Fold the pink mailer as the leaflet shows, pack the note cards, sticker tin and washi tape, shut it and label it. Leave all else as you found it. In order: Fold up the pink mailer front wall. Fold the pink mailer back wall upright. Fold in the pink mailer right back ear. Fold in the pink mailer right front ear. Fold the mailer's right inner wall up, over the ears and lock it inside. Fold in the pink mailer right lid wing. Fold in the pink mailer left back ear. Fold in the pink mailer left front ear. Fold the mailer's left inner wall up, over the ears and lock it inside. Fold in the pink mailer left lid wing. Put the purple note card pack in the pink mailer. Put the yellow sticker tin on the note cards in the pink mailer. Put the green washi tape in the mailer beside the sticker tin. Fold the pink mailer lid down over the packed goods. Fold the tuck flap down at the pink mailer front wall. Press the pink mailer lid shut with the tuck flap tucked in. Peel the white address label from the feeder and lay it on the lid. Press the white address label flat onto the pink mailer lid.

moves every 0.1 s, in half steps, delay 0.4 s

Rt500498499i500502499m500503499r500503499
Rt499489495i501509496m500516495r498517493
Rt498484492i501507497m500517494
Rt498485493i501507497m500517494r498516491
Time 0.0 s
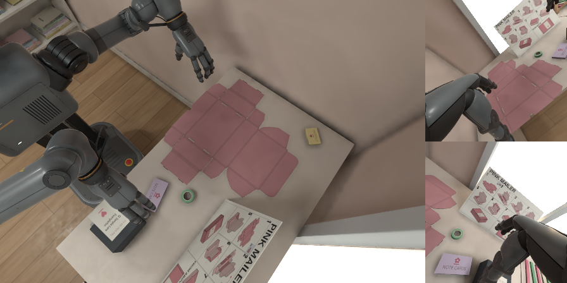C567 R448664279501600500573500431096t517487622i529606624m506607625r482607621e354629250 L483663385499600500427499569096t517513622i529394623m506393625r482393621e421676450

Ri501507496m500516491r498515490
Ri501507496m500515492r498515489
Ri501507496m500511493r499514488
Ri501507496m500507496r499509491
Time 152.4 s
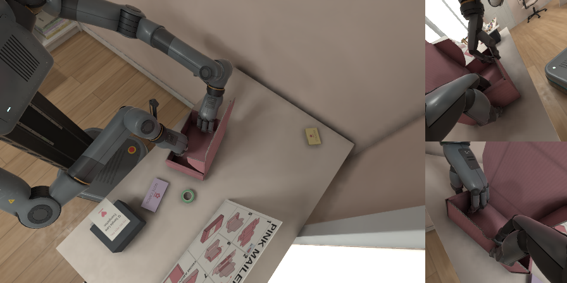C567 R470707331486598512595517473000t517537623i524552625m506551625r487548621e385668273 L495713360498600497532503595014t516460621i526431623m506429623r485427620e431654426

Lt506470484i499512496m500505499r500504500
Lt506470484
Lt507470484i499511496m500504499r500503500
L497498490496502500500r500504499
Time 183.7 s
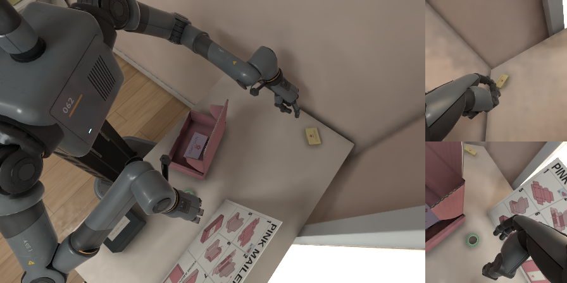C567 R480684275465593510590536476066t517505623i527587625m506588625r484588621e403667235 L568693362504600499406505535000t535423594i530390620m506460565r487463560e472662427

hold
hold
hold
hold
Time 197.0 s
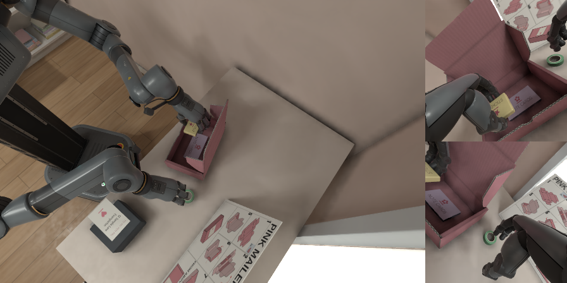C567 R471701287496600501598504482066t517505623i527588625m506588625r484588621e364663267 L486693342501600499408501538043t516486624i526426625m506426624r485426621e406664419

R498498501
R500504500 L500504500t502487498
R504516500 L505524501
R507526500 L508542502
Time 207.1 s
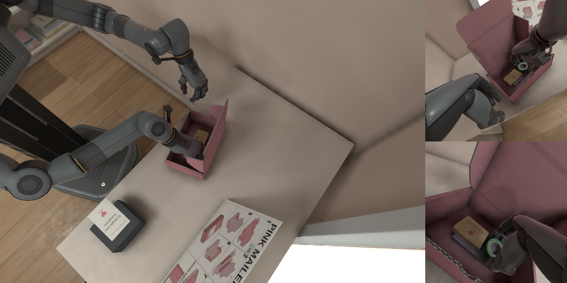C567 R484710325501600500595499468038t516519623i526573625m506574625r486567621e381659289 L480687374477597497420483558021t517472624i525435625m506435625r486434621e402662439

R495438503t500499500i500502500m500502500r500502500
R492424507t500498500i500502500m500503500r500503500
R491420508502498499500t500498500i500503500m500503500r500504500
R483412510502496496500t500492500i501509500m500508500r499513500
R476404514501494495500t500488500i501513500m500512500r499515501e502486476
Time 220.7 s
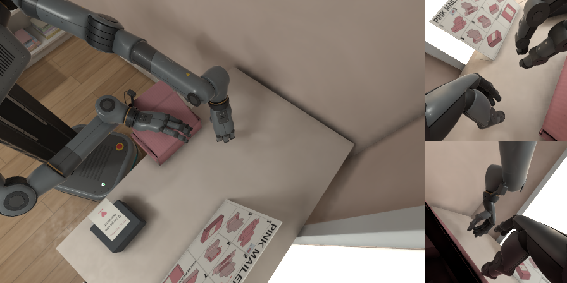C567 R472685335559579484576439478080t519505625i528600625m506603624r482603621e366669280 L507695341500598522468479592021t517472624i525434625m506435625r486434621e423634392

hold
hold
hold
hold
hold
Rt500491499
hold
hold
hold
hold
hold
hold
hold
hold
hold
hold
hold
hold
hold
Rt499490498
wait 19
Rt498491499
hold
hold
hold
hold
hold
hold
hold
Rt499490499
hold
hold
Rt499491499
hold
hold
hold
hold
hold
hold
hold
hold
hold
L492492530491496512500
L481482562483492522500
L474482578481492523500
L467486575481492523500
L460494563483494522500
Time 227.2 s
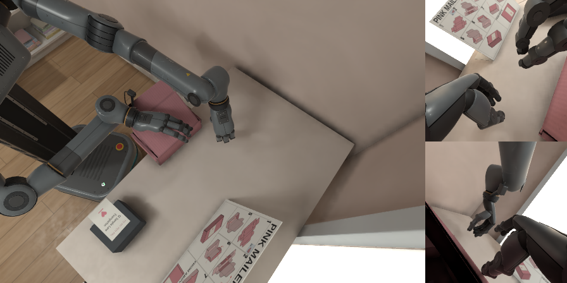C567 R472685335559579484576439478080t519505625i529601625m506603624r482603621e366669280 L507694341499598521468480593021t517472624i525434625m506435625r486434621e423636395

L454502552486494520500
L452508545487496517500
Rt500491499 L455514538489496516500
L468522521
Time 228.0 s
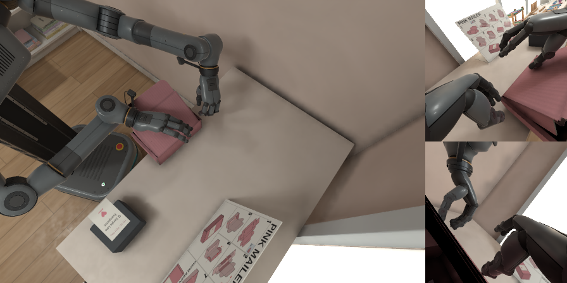C567 R472685335559579484576439478080t518505625i529601625m506603624r482603621e366669280 L489693365471596497463491593021t517472624i525434625m506435625r486434621e415653424

hold
hold
hold
L498500501
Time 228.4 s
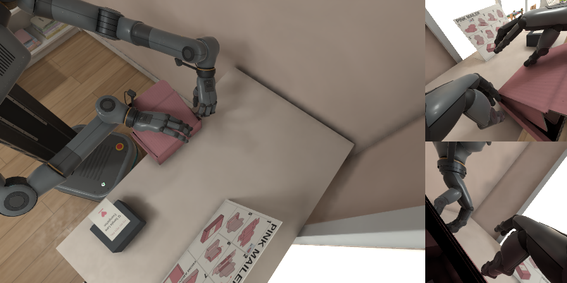C567 R472685335559579484576439478080t519505625i529601625m506603624r482603621e366669280 L488696365470595497464492593021t517472624i525434625m506435625r486434621e414654424

L498498501
hold
hold
hold
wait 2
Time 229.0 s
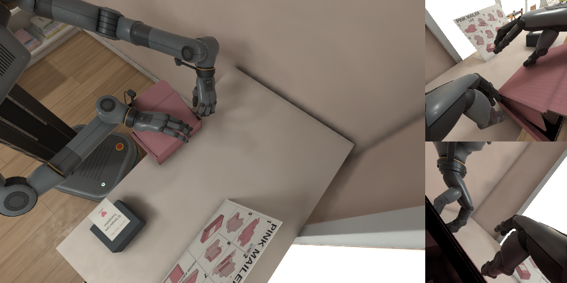C567 R472685335559579484576439478081t519505624i529601625m506603624r482603621e366669280 L488695365470595497464492593021t517472624i525434625m506435625r486434621e414654424

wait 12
Rt499491498
hold
hold
hold
Rt499491499
hold
hold
hold
hold
hold
hold
hold
L500506500
L500510500
L500512500
L500514500
Li500499500
hold
L499514503i500498500
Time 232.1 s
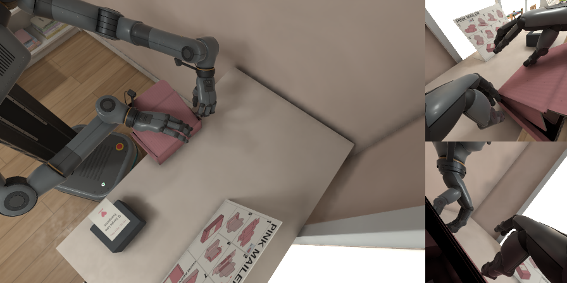C567 R472685335559579484576439478081t519505624i529601625m506603624r482603621e366669280 L488696365470595497464492593020t517472624i525435625m506435625r486434621e414654424

hold
Li500497501
hold
Li500496501
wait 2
Li500496502
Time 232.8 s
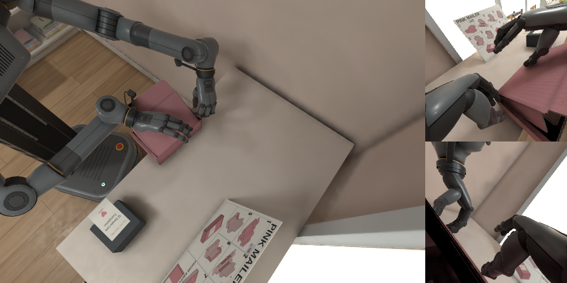C567 R472685335559579484576439478080t519505624i529601625m506603624r482603621e366669280 L488696364470595496464493593020t517472624i525436625m506435625r486434621e414654424

hold
Li500495502
hold
hold
Rt498491499 Li501494501
hold
hold
hold
Li501494502
hold
Li501493502
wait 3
R511508496505504516500 L501516502
R522506490507508528500 L501518502
R527506487508510533500t499491499 Li501493501
R527512487507508531500 L497520499
R528518484507506528500 L495522496
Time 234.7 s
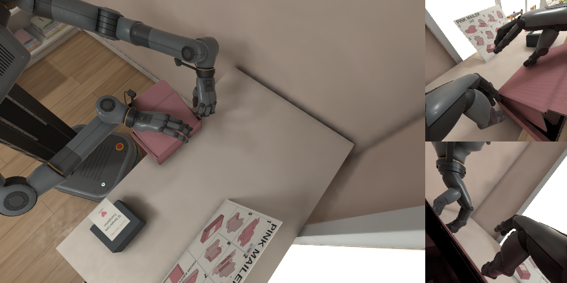C567 R472685334555582485578442476081t518505624i529601625m506603624r482603621e366669281 L488696364470595496464493593020t517472624i525435625m506435625r486434621e414654424

R525522479506504526500e523484507
R523528475507504524500e521482504
R522530473506506522500t500492499e522480498
R518530475504508523500e526472494
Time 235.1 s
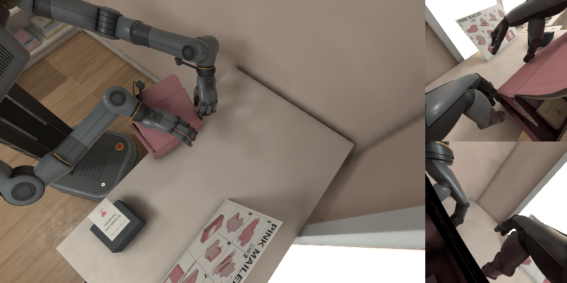C567 R475684334529595490588469464081t518504624i529601625m506603624r482603621e374666289 L489696366471596495462493592021t517472624i525434625m506435625r486434621e414654424

R515526477504510523500e529466494
R516516479507510524500t499495500e529462494
R515508482510508524500t499494500e531460498
R514506485513510527500e532458502
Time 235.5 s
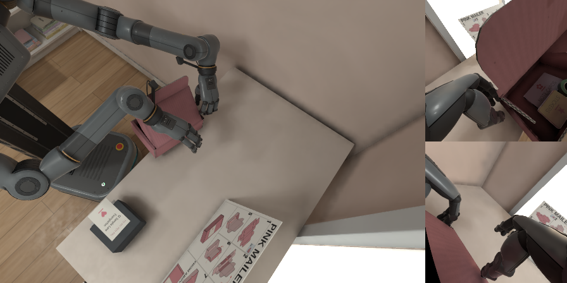C567 R478687330506600499590494458087t518498624i529601625m506603624r482603621e380660290 L490696366471596495461493592021t517472624i525435625m506435625r486434621e414654424

R515498482514510529500e529458511
R519482477513510527500
R522464478512508521500 L497518502
R513438487504506507500e522454490
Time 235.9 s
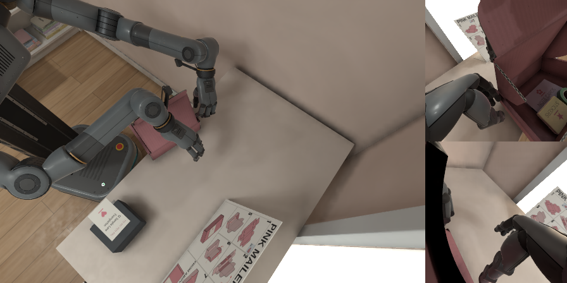C567 R480690326486599508586516451094t517491623i529601625m506603624r482603621e387651289 L488696364470595495464493593021t517472624i525434624m506435625r486434621e414655423

R502416496495504491500e511466471
R497408499490502483500e505478474 Li501494502
R498406501488502484500e505478485
R499408503488502484500e507474489
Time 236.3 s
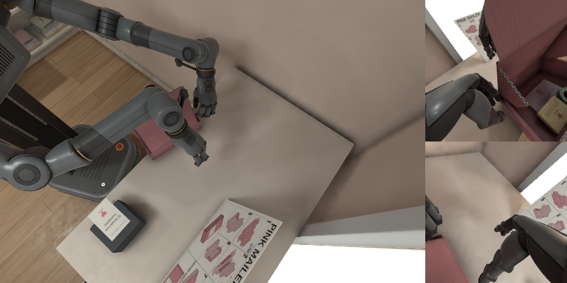C567 R483681322473595517579532448095t517491623i529601625m506603624r482603621e393641291 L488696364470595495464493593021t517472624i525434624m506435625r486434621e414655424

R501408502488502484500e508470490
R500408500488502484500e509468492
R498416501489502485500 Li500495502
R500450500492500491500
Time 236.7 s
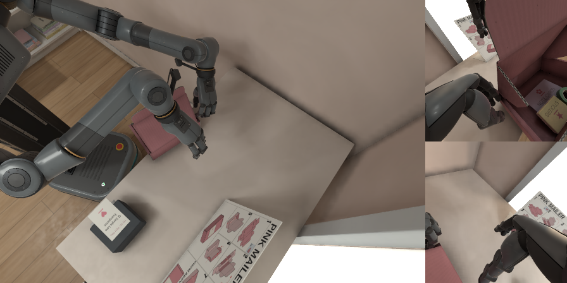C567 R482660323486599509582517445095t517491623i529601625m506603624r482603621e394636287 L488696364470595495464493593021t517472624i525434625m506435625r486434621e414654424

R503486501498500497500
Li500495501
R504504500
Li500495500
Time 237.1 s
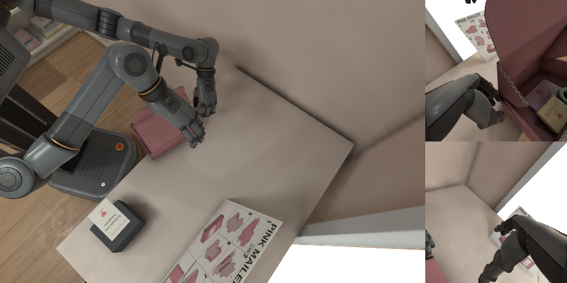C567 R482643322497600502582503443095t517491623i529601625m506603624r482603621e396630286 L488696364470595495464493593021t517472624i525434626m506435625r486434621e414655424

hold
R504504500
R507504500
hold
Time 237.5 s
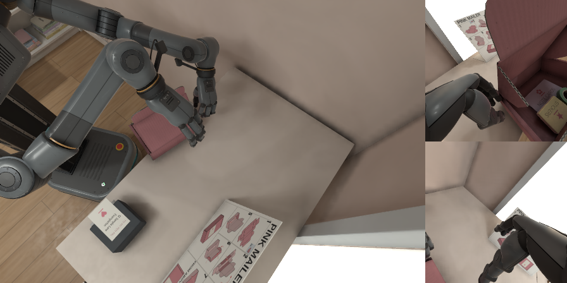C567 R482643322498600502582503443095t517491623i529601625m506603624r482603621e396630286 L488696364470595495464493593021t517472624i525434625m506435625r486434621e414655424

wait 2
R472500528497494488500t500505500i500496499m500494500r501494500
R443498557496486474500t500511500i499491499m500488500r501488500
R430496567495484468500i499490499m500487500r501488500
R430496567495484468500t500508501i499490500m500487501r501488500
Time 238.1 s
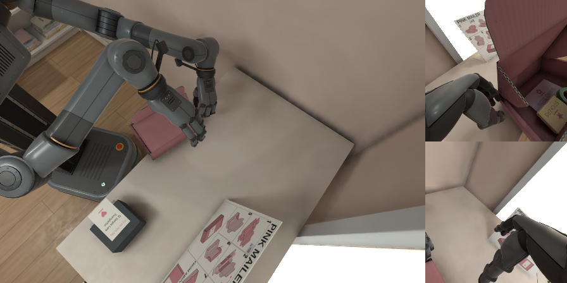C567 R483643323498600502582503443095t517491623i529601625m506603624r482603621e396630286 L488696364470595495464493593021t517472624i525434625m506435625r486434621e414655424

R429504572497486472500i499488500m500488500r501488500e482530490 Li500496501
R428512575497488476500t500503498i499487500m500488500r501488500
R431524573497492483500t500508499i499488500m500488500r501488500
R435538571t500510499i499489500m500489500r501490500
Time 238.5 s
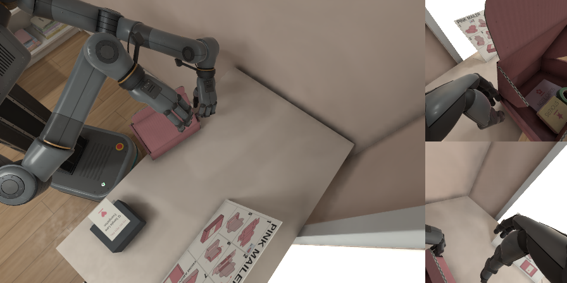C567 R471642334517599499586485451072t517502626i528591624m506591624r483591621e391640282 L488696364470595495464493593021t517472624i525434624m506435625r486434621e414655424

R444554563501500502500t499511500i500495500m500495500r500495500 Li500497502
R453570553504502507500t500512500i500496500m500497500r500497500e490530531
R463584540506506510500t500501500i500499500e485534525
R471594526508510514500t501508499i499493499m500496499e477540520
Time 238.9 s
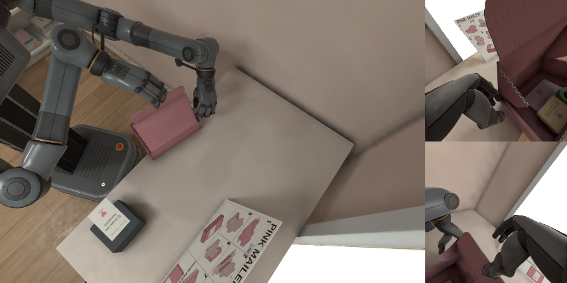C567 R456645350533594499586469458050t517508624i526575625m506575625r485575621e389646285 L488696364470595495464493593021t517472624i525434624m506435625r486434621e414655424

R478596518507512517500t500502500i500499500m500499500e473542518
R485596514508512518500t500505500i500501500e473538518
R492592507509518520500t500509499i500497500m500498500e473536518
R500586500511524519500t501520495i499490497m500495498e477532520 Li500496500
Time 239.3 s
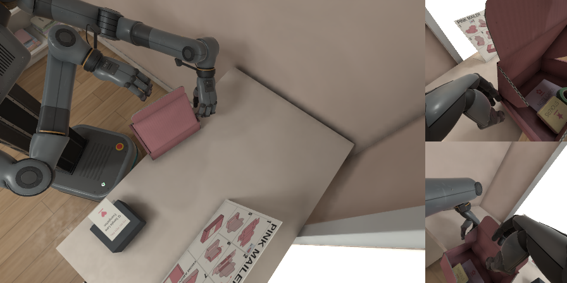C567 R445662361528596501585475454036t517518623i526570625m506570625r485571621e386654290 L488696364470595495464493593021t517472624i525435625m506435625r486434621e414654424

R508578493509526520500t500499500i500502500m500501500e481526523
R511568491508524518500e484520524
R509542495506516510500e490510515
R503514498502506503500
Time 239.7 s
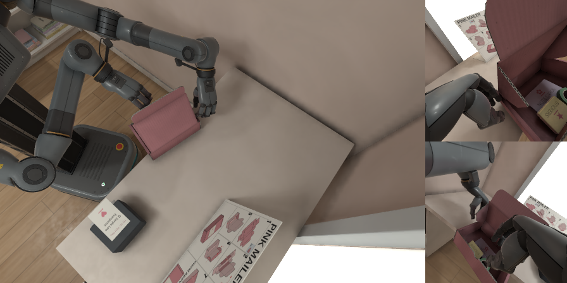C567 R442682363515599505581490443024t517527623i525566624m506568624r485571621e380662295 L488696364470595495464493593021t517472624i525435625m506435625r486434621e414655424

hold
hold
Li500497501
hold
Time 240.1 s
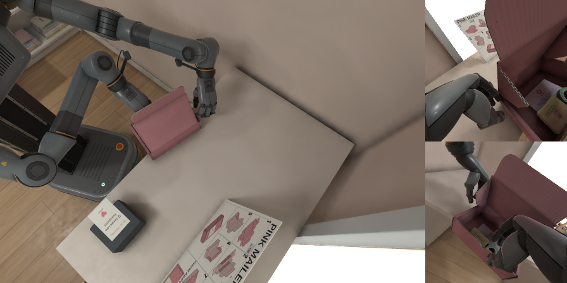C567 R443694362506599509572502431029t517524623i526570624m506570624r485571621e378664298 L488696364470595495464493593021t517472624i525434624m506435625r486434621e414654423

hold
R502500499
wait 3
R503524498500508507500 Li500498502
R503546498498516513500
R503550498498518513500
R504544500499516510500
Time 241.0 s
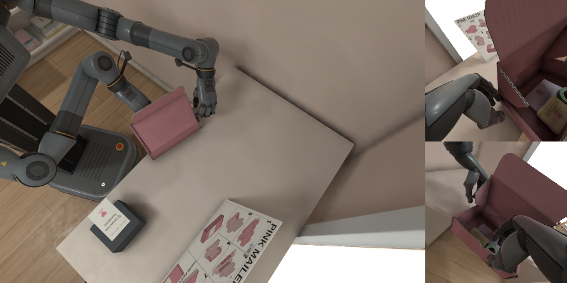C567 R442694362506599509572502431030t517523623i526570624m506570624r485571621e378664298 L488696364470595495464493593021t517472624i525434624m506435625r486434621e414654423

R503528498
hold
Li500496500
hold
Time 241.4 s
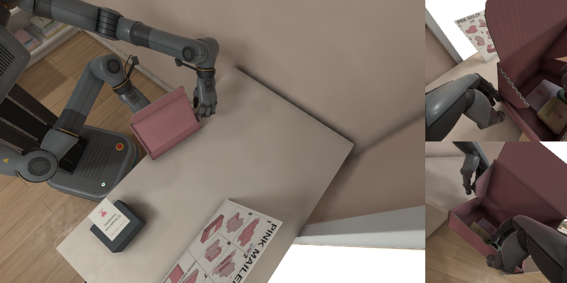C567 R442702361499600507564506424030t517523623i526570624m506570624r485571621e377666303 L488696364470595495464493593020t517472624i525435625m506435625r486434621e414654423

Rt500502500i500498500m500498500r500497500
Rt500504500i500496500m500495500r500495500
Ri500496500
Rt500503500i500496500m500495500r500495500
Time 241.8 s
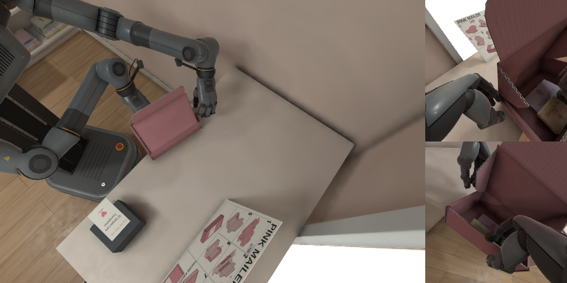C567 R442704361498600507563507422030t517523623i526570624m506570624r485571621e376666304 L488696364470595495464493593021t517472624i525435625m506435625r486434621e414654423

Rt500503500i500496500m500495500r500495500
Ri500496500m500495500r500495500
Rt500503500i500496500m500495500r500495500
Rt500503500i500496500m500495500r500495500
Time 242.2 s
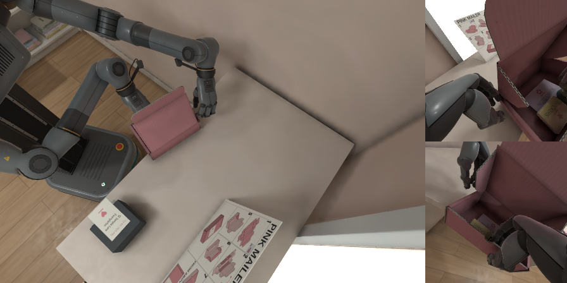C567 R442704361498600507563507422021t517527623i525566624m506565624r486565621e376666304 L488696364470595495464493593021t517472624i525434624m506435625r486434621e414654423

Rt500503500i500495500m500495500r500495500 Li500497501
Rt499503500i500495500m500495500r500495500
Rt499503500i500495500m500495500r500495500
Rt500504500i500495500m500496500r500496500
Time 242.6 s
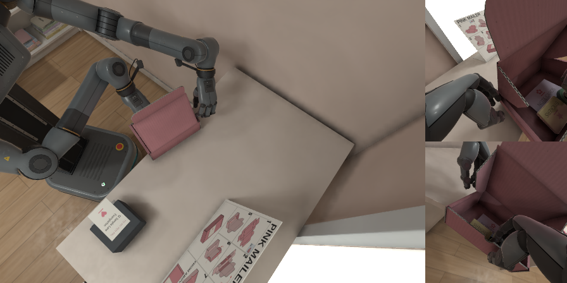C567 R442704361498600507563507422012t517530623i525561625m506558625r486559621e376666304 L488696364470595495464493593021t517472624i525434624m506435625r486434621e414654423

Ri500495500m500500499
Rt500504501
Rt500504501i500499500 Li500497501
Rt500504499i500496499m500498500r500496500
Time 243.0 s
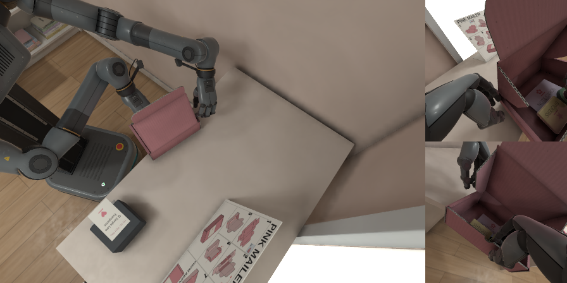C567 R443704361498600507563507422003t517534623i524555625m506553625r487553621e376666304 L488696364470595495464493593021t517472624i525434624m506435625r486434621e414654423

Rt502514494i499489495m500495498r500495500
Rt503523489i499483493m500492497r500495498
Rt504526488i499483492r500494497
Rt504527488i499483492m500493497
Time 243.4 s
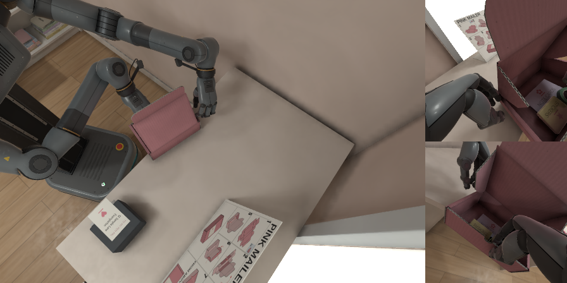C567 R443704361498600507563507422001t517537624i524554625m506554624r487552621e376666303 L488696364470595495464493593021t517472624i525434624m506435625r486434621e414654423

L498514504
R503502501 L498512504
R506502494500498500500 L501510502504496502500
R512500488500494500500 L507512500503494501500
R519502482500492500500 L513512499503494501500
R522502478500490500500 L515512498503492501500i500498501
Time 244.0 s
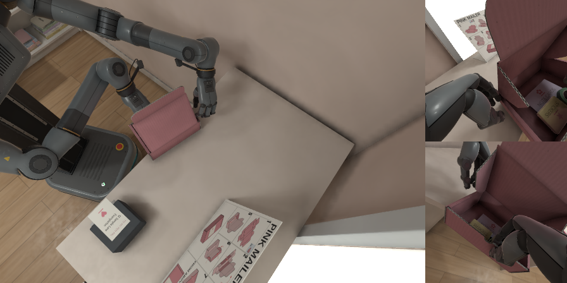C567 R443705361498600507563507422000t517537623i524551625m506551624r487550621e376666304 L488696364470595496464493593021t517472624i525434625m506435625r486434621e414654423

R523502475500490500500 L517512497503490501500
R525502476500488500500 L517512497503490501500
R526502473500486500500e508488470 L518512499503490501500
R528502472500486500500 L520512498503490501500i500496501
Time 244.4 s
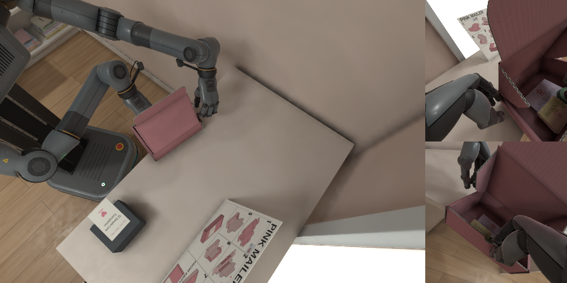C567 R445704358498600507567507426000t517537623i524551624m506551624r487550621e377665300 L490696364470595494459492591021t517472624i525435625m506435625r486434621e415653422

R529502471500486500500 L519512496503490501500
R530502468500486500500 L519512496503488501500
R531502470502486499500 L519512496502488499500
R531502470502486499500 L518512494502488499500i500495501
